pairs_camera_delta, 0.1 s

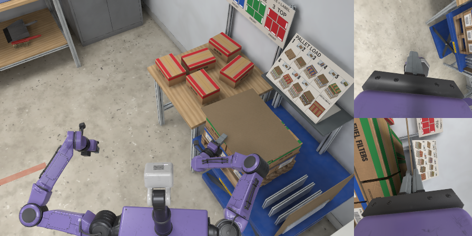R 249 101 1726, 65 -61 45, -1 -60 -80, 7. L -389 155 1578, 23 29 93, 97 -2 -23, 0. Base. Camera 1705, -2 -60 -80

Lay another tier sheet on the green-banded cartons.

R: position x=-1 y=+8 z=+10 rotation rx=+0.1 ry=+0.1 rz=-0.2 grip=-7 | L: position x=+0 y=+0 z=+0 grip=+1 | base forward=+0 left=+0 turn_left=+0.0
